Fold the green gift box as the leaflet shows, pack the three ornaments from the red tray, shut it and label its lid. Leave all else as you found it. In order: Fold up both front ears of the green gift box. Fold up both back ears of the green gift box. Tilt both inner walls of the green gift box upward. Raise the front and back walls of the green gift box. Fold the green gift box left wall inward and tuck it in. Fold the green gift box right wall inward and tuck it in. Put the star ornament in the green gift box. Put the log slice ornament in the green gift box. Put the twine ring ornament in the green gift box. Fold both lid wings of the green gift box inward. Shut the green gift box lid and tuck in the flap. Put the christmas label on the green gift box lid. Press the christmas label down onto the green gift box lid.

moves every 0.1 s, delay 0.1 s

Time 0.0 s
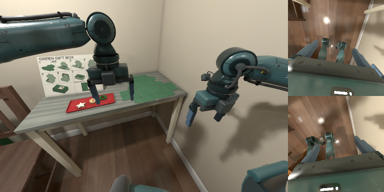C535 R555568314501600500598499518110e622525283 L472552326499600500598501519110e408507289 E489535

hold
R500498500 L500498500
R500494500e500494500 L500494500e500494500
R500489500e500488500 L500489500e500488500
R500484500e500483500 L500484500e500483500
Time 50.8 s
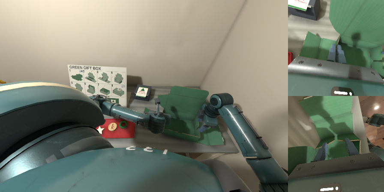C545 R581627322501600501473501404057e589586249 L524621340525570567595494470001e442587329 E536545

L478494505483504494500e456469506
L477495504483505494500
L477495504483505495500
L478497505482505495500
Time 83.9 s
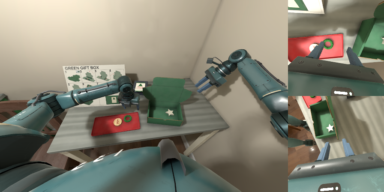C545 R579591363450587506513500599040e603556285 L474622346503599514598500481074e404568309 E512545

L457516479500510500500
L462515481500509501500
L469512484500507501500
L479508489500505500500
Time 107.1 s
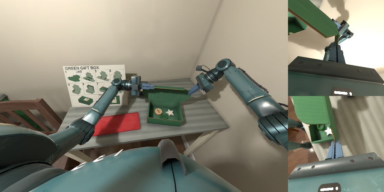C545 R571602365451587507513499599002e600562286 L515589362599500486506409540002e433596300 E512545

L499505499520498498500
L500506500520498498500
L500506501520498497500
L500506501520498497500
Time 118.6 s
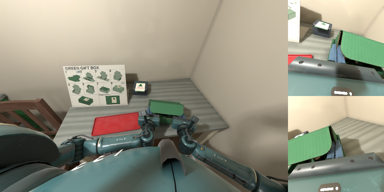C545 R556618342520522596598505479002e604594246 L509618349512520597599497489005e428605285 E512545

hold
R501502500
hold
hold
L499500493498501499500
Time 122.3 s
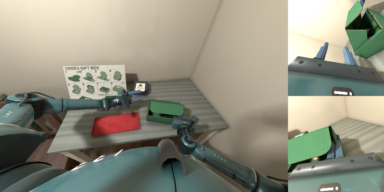C545 R556618342520522596598505479002e604594246 L496602360597491521510600499054e397563307 E512545

L508504508512510510540e518480521
L508504509513510510540e521479522
L508504509513509510534e520482518
L508504508513509510500e521482517
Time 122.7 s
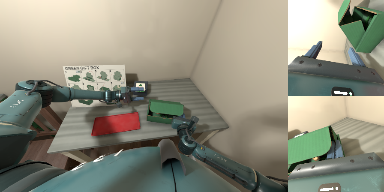C545 R556618342520522596598505479002e604594246 L499604364600503507495598518090e404556315 E512545

L508505508513510511500
L508504509512510511500
L507504509512509510500
L507505508512509510500
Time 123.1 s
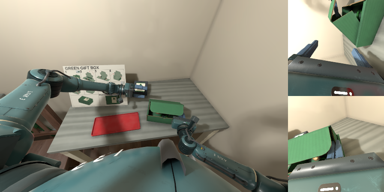C545 R556618342520522596598505479002e604594246 L502606367598519494485592537110e414549322 E512545

L507506508512509510500e523488510
L506505508511509509500e524488509
L505503507510507508500
L503502505506504505500
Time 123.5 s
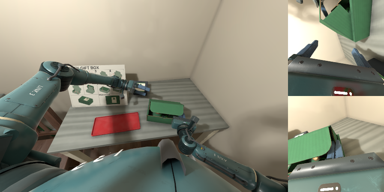C545 R556618342520522596598505479002e604594246 L504608371593534485479581555110e423545326 E512545

L501501502503502502500
hold
hold
L502502501
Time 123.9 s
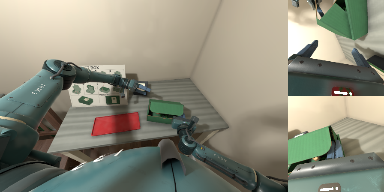C545 R556618342520522596598505479002e604594246 L505608372591538484478578559110e426544327 E512545

L508511500
L515520499
L521524499
L525523498
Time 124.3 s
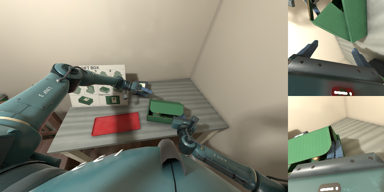C545 R556618342520522596598505479002e604594246 L509614372591537484478578559110e429547327 E512545

L528519496
L528515496
L526512496
L522510497499499500467
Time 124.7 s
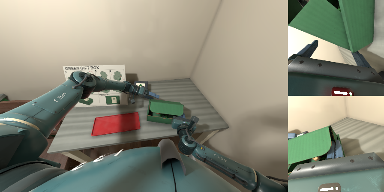C545 R556618342520522596598505479002e604594246 L521621370591537484479578559110e440555327 E512545

L513507498
L503505499
L500504499
L500504499
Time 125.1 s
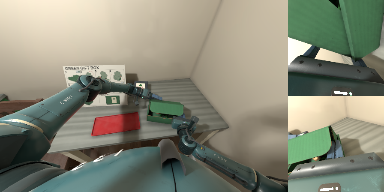C545 R556618342520522596598505479002e604594246 L525624369591537485478578558086e445558326 E512545

hold
R500502500499500500518
hold
hold
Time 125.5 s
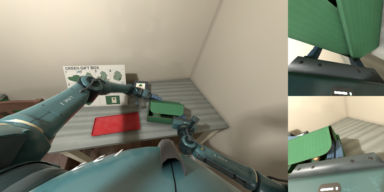C545 R556619342519522596598505479011e605594245 L525625369592537484478578558077e445559326 E512545

R500499501
R500498499
R498496489
R498494478
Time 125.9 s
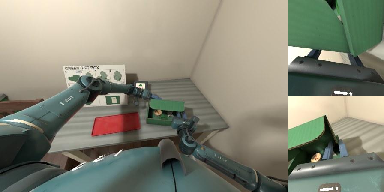C545 R556618341520523595598505479020e604594245 L525625369591537484478578558077e445559326 E512545

R509494476499500499500
R521493480498499499500
R523482487496499500500e526476489
R516469491494498500500e524474498
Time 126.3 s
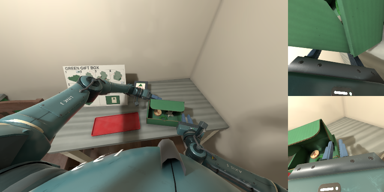C545 R562613332519526595598504480020e613588238 L525625369591537484478578558077e445559326 E512545

R501460494493498499500e514482507
R485461497493498499500e501495517
R467475501495498499500e482512527
R454493505496499499500e466526532
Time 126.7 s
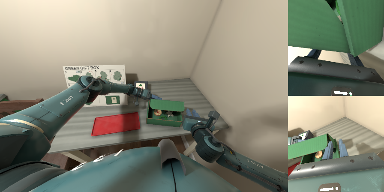C545 R559599330516534593598502482020e616583241 L525625369591537484478578558077e445559326 E512545

R448502506497499499500e456530533
R449504505498499500530e455526529
R456505503e460519522
R466505502e469513515
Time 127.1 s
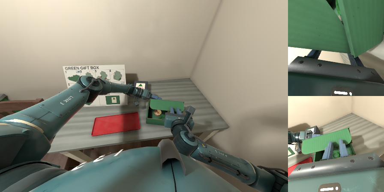C545 R537599332515537591599500483025e599594255 L525625369591537484478578558077e445559326 E512545

R481504501
R494502500
hold
hold
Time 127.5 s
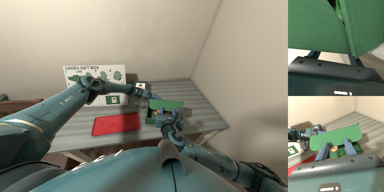C545 R530601333515537592599500483050e591598259 L525625369591537484478578558077e445559326 E512545

hold
hold
R499496503500499500500 L498500498496498501506
R498492505500498500500 L495499496492496501500
R499494509500498500500 L494499495491495502500
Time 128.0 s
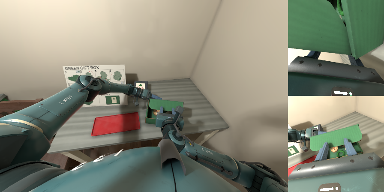C545 R530599334514537592599500485050e591597260 L524625368592537485476581553083e443558326 E512545

R501499511 L494499496492495502497
R501506506 L497499497497498501500
R500511499 L499501498502501500500
R500514495 L500501498504502499500
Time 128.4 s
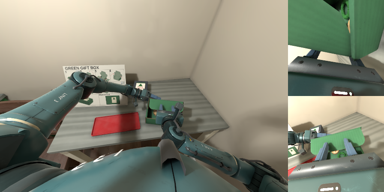C545 R530600336513537592599500486050e591597260 L523624367592538487472584547080e440555327 E512545

R500514496 L500502497505502499497
R499515496 L500501498505502499500
R499516497e502501496 L500502498505502500500
R500516501 L500501498505502500500
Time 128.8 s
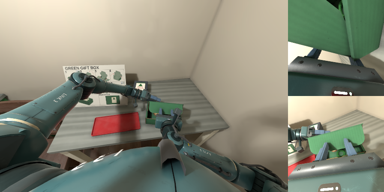C545 R530606334513537592599500486050e591599257 L523625366592537487475581553077e439556326 E512545

R501515507 L500501499505502499500
R501515509 L500501499
R501514509
R501509506
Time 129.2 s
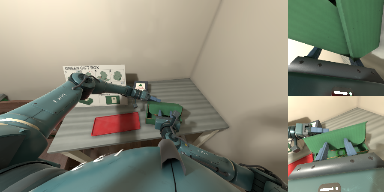C545 R530613337513537592599500486050e591599256 L523625366592537487477578558077e438556326 E512545

hold
hold
hold
R500505499 L500501498504502500496
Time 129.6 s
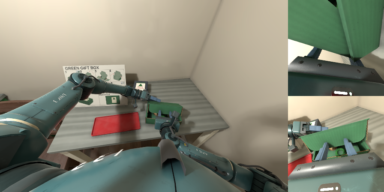C545 R530614338513537592599500486050e591599256 L523625366592537487477578558077e438556326 E512545

R499510497 L500502497507503499500
R499512496 L499505496510504499500
R499511497 L499506496512505499497e501500500
R500511498 L499506496511505500500e502499500
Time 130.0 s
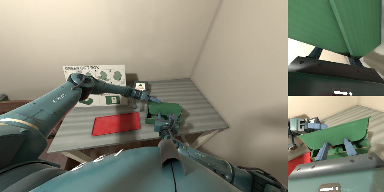C545 R530618336513537592599500486050e591600254 L523625365592536487481572567071e438557326 E512545

R500510497 L498506497509504500497
R499503493 L498506497510504500500
R499496489 L498507497512505500496
R499489489e502500500 L498508497514506499500
